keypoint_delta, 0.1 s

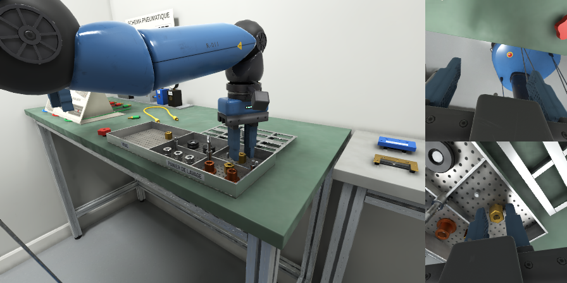R 60 196 434, 0 100 0, 93 0 36, 27. L -479 125 667, 0 100 0, 77 0 -63, 94. Base. Camera 224, -1 36 93, 100 2 0

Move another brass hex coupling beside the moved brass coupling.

R500482500 L500500500500500500500500500 B500500500
